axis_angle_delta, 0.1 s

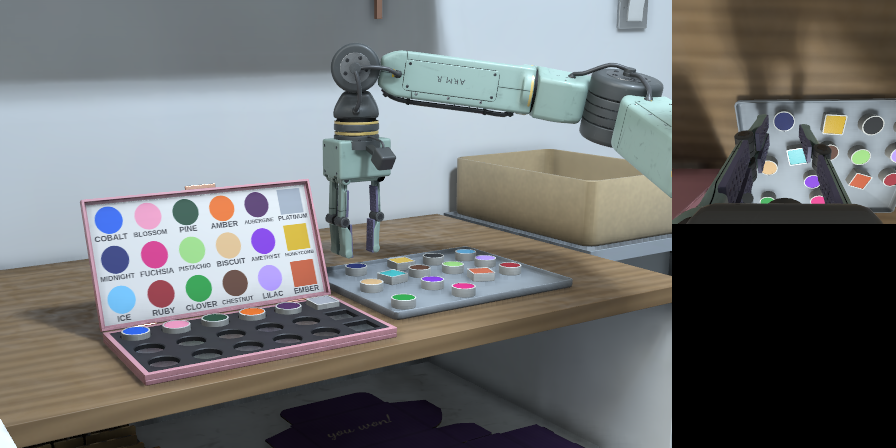R 765 119 53, -1 0 -100, -3 -100 0, 38. Base. Camera -332 812 345, 84 -50 -20, -52 -86 -1

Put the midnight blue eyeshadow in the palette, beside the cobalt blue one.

position: 0.4 0.0 -0.8; rotation: -0.29 -0.96 -0.02 0.6
base: 0.0 0.0 0.0
